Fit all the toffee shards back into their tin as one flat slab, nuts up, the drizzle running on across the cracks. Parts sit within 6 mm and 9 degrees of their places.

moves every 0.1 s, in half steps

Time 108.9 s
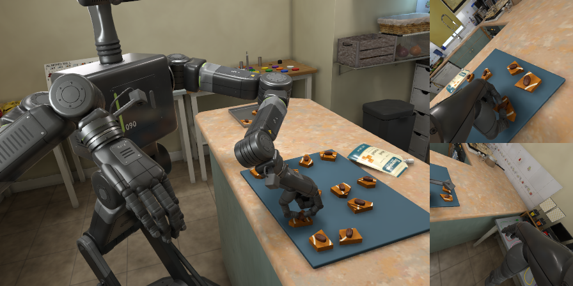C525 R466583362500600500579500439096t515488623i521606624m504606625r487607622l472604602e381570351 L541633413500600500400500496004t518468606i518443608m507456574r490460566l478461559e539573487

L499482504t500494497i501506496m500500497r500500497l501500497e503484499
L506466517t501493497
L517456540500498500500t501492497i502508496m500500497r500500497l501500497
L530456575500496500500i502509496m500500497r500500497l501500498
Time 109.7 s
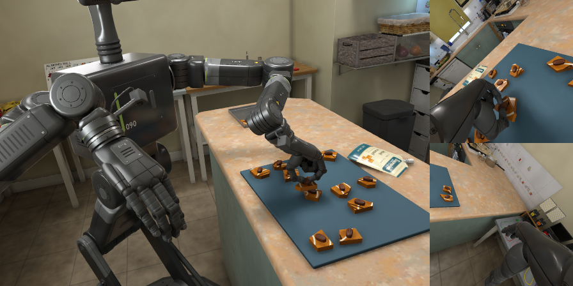C525 R466583362500600500579500439096t515488623i521606624m504606625r487607622l472604602e381570351 L552624441501600500401501490002t518467607i519443609m507456567r490460559l479461554e546567512

L547500641502486501500
L542498641502484501500m500500497r500499498l500499498
L538498642500482500500
L533498642500480500500
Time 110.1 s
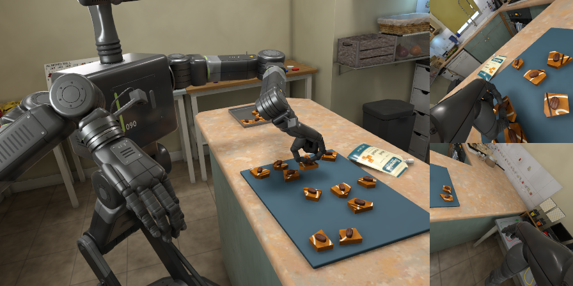C525 R466583362500600500579500439096t515488623i521606624m504606625r487607622l472604602e381570351 L560624468500600500402500479002t518467607i519443609m507456563r490459557l478459552e544565538

L528498644500478500500m500499499r500499499l500499499
L521498646500476500500e447482623
L515498646502474501500e440476619
L507498645502474501500r499498499
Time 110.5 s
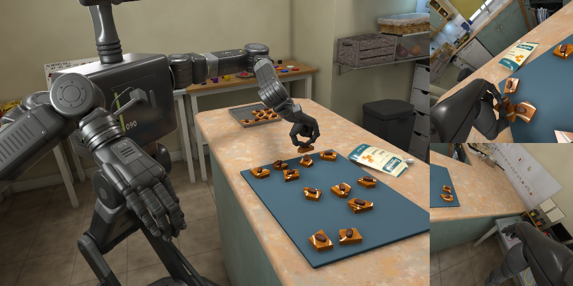C525 R466583362500600500579500439096t515488623i521606624m504606625r487607622l472604602e381570351 L564624496500600500407500464003t518467607i519443609m507455563r490458556l478459551e534562562

L499498642500472500500
L490498643500470500500
L482498642500466500500
L475500640502466501500
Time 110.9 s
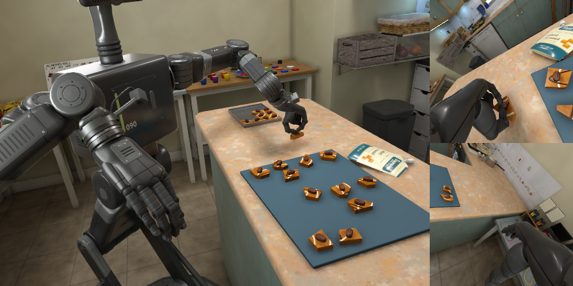C525 R466583362500600500579500439096t515488623i521606624m504606625r487607622l472604602e381571351 L562624524500600499416500446003t518467607i519443609m507455563r490457556l478458551e517559581

L469500638502464501500
L463498638502462501500
L456498633500462500500
L451498633500460500500
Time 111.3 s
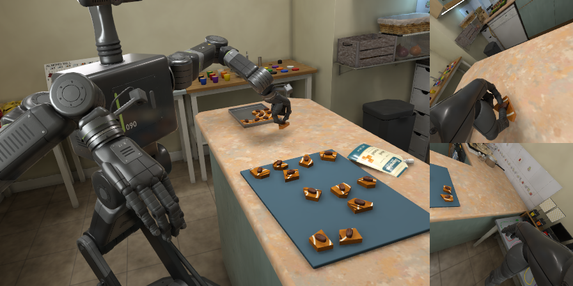C525 R466583362500600500579500439096t515488623i521606624m504606625r487607622l472604602e381571351 L554624550500600499432500427003t518467607i519443609m507455563r490457556l478458551e497555594

L446500631502460501500
L443498628502458501500e395482526
L440498625502458501500e395486519
L440500625500456500500e397488514
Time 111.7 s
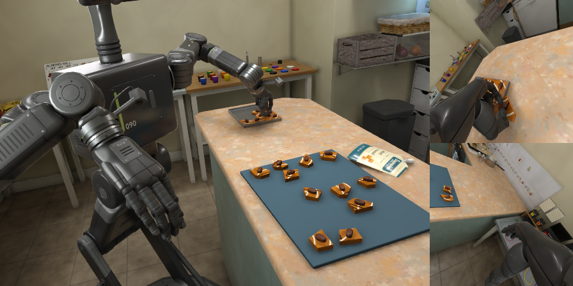C525 R466583362500600500579500439096t515488623i521606624m504606625r487607622l472604602e381570351 L543624575500600500455500411003t518467607i519443609m507455563r490457556l478458551e476550599

L438502622500456500500e407486504
L441506610500458500500e421488501
L449512592502464501500e443494498
L463516567502472501500
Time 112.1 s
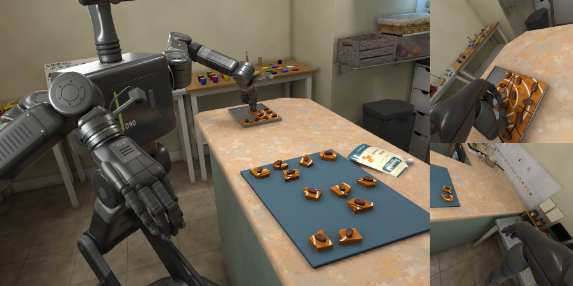C525 R466583362500600500579500439096t515488623i521606624m504606625r487607622l472604602e381570351 L532626596500600499480500402003t518467607i519443609m507455563r490457556l478458551e460548600

L478520543502482501500
L491514520
L499506504
hold
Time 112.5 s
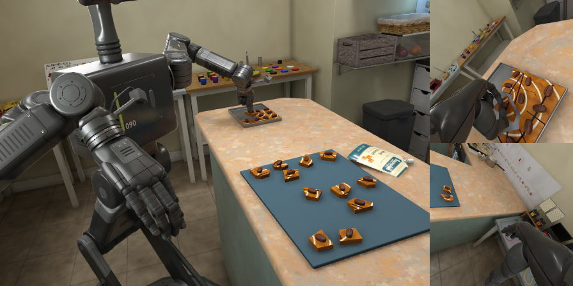C525 R466583362500600500579500439096t515488623i521606624m504606625r487607622l472604602e381570351 L530629600500600500485500401003t518467607i519443609m507455563r490457556l478458551e458549600

hold
L501498498
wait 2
L501498496
L502498494
hold
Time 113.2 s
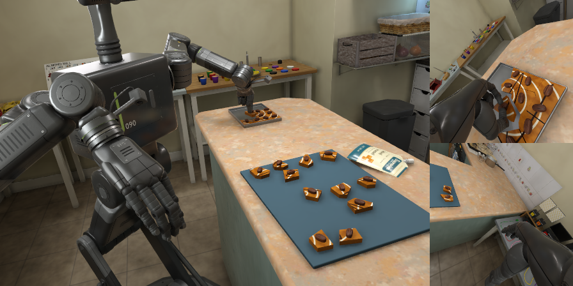C525 R466583362500600500579500439096t515488623i521606624m504606625r487607622l472604602e381570351 L530629600500600500485500401003t518467607i519443609m507455563r490457556l478458551e459549600

hold
hold
L501504496500492500500
L501510496500486500500
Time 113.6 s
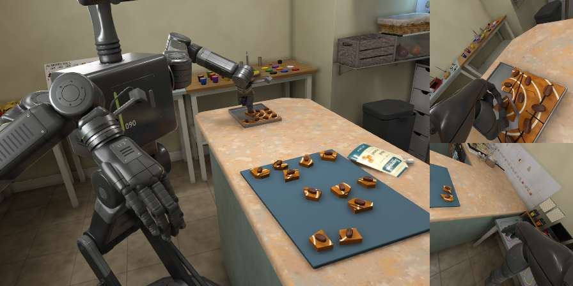C525 R466583362500600500579500439096t515488623i521606624m504606625r487607622l472604602e381570351 L530629599500600500488500401003t518467607i519443609m507455563r490457556l478458551e459549600

L501518496
L503520497
L503518497
L503512497
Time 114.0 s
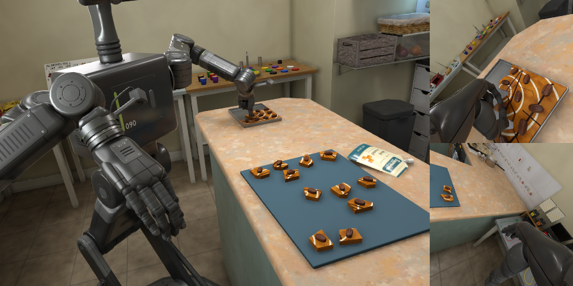C525 R466583362500600500579500439096t515488623i521606624m504606625r487607622l472604602e381570351 L531633599500600500491500400003t518467607i519443609m507455563r490457556l478458551e462550600

L503508497
hold
L501502496t502492496i501509494
L501500498
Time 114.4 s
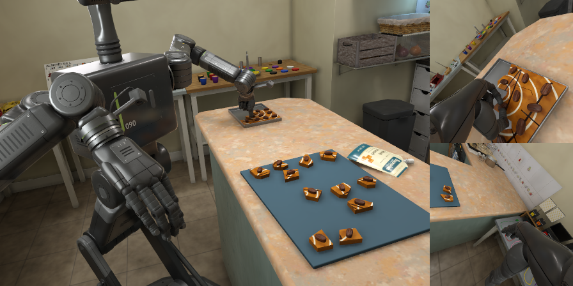C525 R466583362500600500579500439096t515488623i521606624m504606625r487607622l472604602e381570351 L531634599500600500491500400003t518467607i519443609m507455563r490457556l478458551e463551600

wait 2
Lt501496498i501505497
L501502498t499500500i501500500
L501500498t500501500i500499500
Lt500502500i500498500
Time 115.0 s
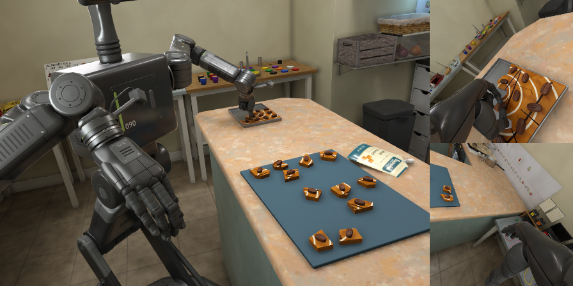C525 R466583362500600500579500439096t515488623i521606624m504606625r487607622l472604602e381570351 L531634599500600500491500400004t518467607i519442609m507455563r490457556l478458551e463551600

L503496499t500503501i499497500
L501492498t500504501i499497500
L501480498t499508500i498491500m500501504r500502504l500501503
L502470494t499508500i499490499m500501506r500501503
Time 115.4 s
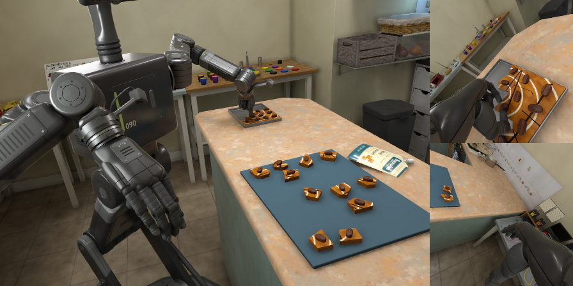C525 R466583362500600500579500439096t515488623i521606624m504606625r487607622l472604602e381570351 L531632599500600500491500400014t517474607i518435609m507456565r490458558l478459552e463550600

L513462475500502500500t499504499m500500507r500502507l501502506
L528462446500506500500m500500506r500500504l501500504e528506500
L547470411500510500500m500500505r500500504e562516499
L561480386500512500500r500500502l500500502e596522494
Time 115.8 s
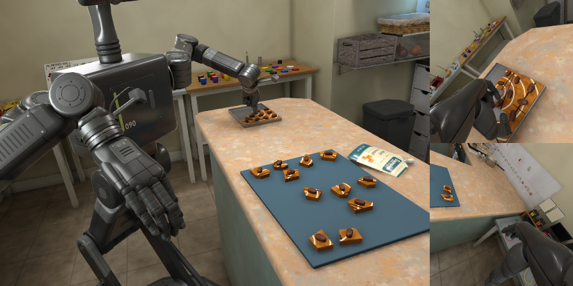C525 R466583362500600500579500439096t515488623i521606624m504606625r487607622l472604602e381570351 L537626588500600500487500401019t517477606i517429608m507456573r490458563l478460557e467551600

L568490372500514500500m499500502r500500502e617524487
L570496368500514500500i499500500
L568498365500516500500m500500501r500501501l501500501
L564498366500516500500r500501501
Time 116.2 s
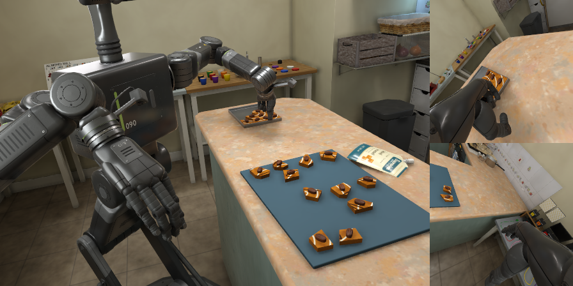C525 R466583362500600500579500439096t515488623i521606624m504606625r487607622l472604602e381570351 L550626563500600500477500403019t517477606i517429608m506456574r490459565l478460559e492555596

L560498364500516500500
L558498364500514500500r500500501l500501501
L556498363500514500500r500500501
L553498362500516500500
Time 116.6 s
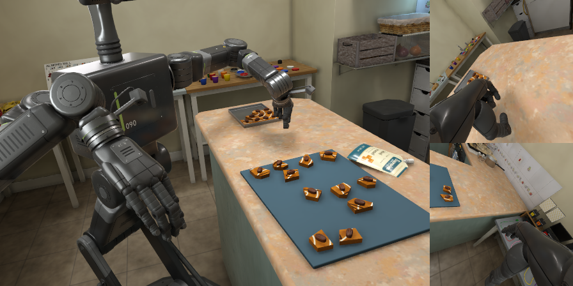C525 R466583362500600500579500439096t515488623i521606624m504606625r487607622l472604602e381570351 L561625537500600500468500405019t517477606i517429608m506456574r490460566l478461560e516558583

L548498358500516500500
L545498359500516500500
L539498357500516500500e582504387
L535498357498516499500
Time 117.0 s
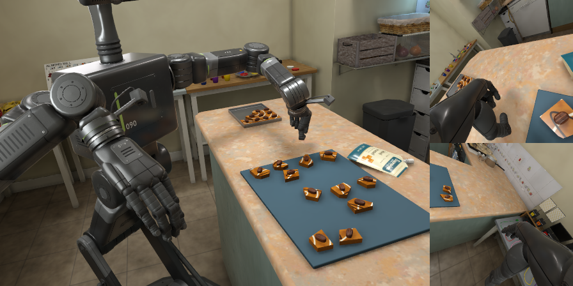C525 R466583362500600500579500439096t515488623i521606624m504606625r487607622l472604602e381570351 L570626510500600500458500409019t517477606i517429608m506456574r490460566l478461560e534561562

L533496357498516499500
L529496355500514500500
L523498355500514500500
L519498354498516499500
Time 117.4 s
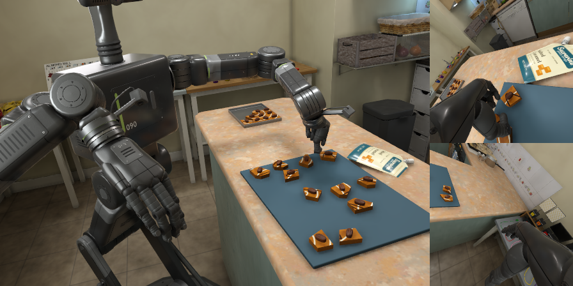C525 R466583362500600500579500439096t515488623i521606624m504606625r487607622l472604602e381571351 L575625482499600501449500414019t517477606i517429608m506456574r490460566l478461560e545562537

L515498354498516499500
L514498356499516497500e506500366
L510498355499516497500
L510496355499516497500
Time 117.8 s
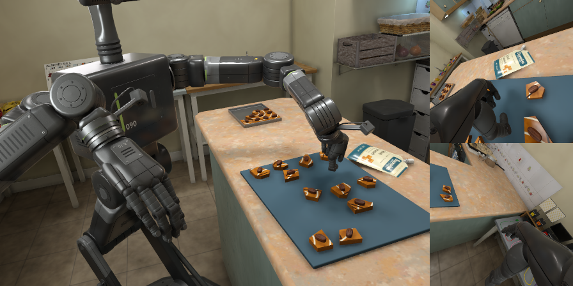C525 R466583362500600500579500439096t515488623i521606624m504606625r487607622l472604602e381570351 L578625453500600500440500420019t517477606i517429608m506456574r490460566l478461560e546563512

L505500357498514499500
L506504362498514499500
L505510376498514499500
L504516401499512497500
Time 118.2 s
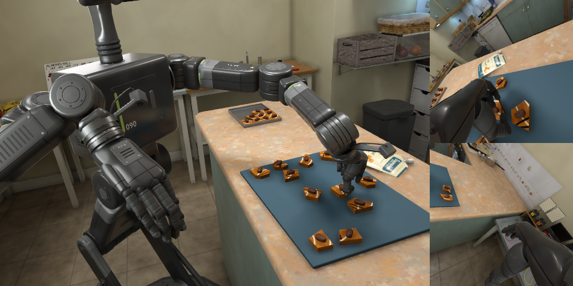C525 R466583362500600500579500439096t515488623i521606624m504606625r487607622l472604602e381570351 L579627428499600500433500425019t517477606i517429608m506456574r490460566l478461560e539565485

L501520439
L501522468
L503514492498502499500
hold
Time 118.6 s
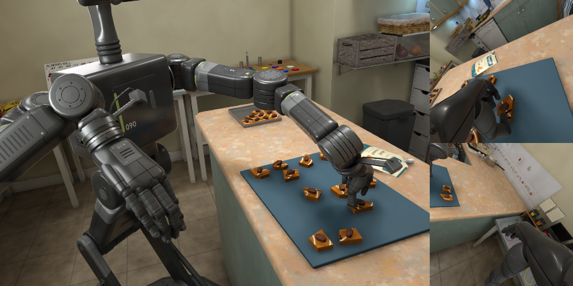C525 R466583362500600500579500439096t515488623i521606624m504606625r487607622l472604602e381570351 L580630421500600500432500427019t517477606i517429608m506456574r490460566l478461560e534568475

hold
L499498504500500500500
hold
L499502504t501495500i501505500
L500512506
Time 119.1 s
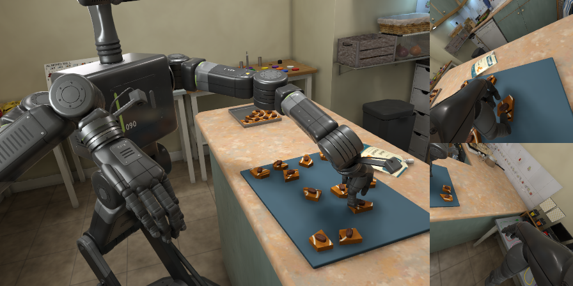C525 R466583362500600500579500439096t515488623i521606624m504606625r487607622l472604602e381570351 L580631421500600500432500427017t517476606i517431608m506456574r490460566l478461560e534568475

L501518509i501505500
Lt500498500i500505500
L501504504i500505500
Lt500498500i500505500
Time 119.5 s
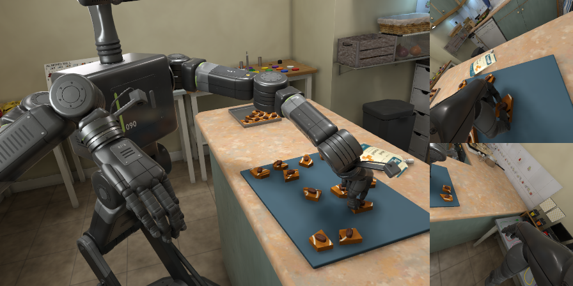C525 R466583362500600500579500439096t515488623i521606624m504606625r487607622l472604602e381570351 L580633422500600500432500427009t517471607i518437608m506456574r490460566l478461560e534569476

Lt500497500i501505500
Lt500496500i501505500
Lt500496500i501505500
Lt500500499i500501500
